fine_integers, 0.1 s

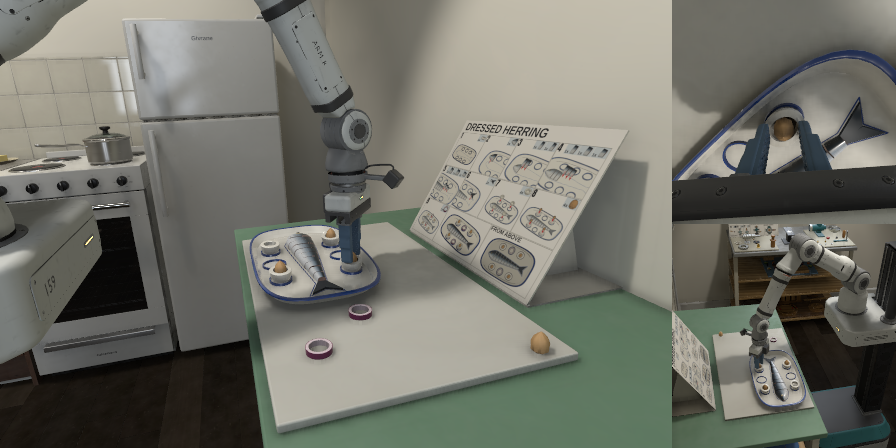R 577 174 53, 1 1 -100, -64 -77 -1, 30. Camera 350 -506 327, 27 92 -29, 95 -29 -4
57667,17354,5326,-29446,10739,-62,2958

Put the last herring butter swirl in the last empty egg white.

57602,17300,7098,-29442,10738,-68,2958
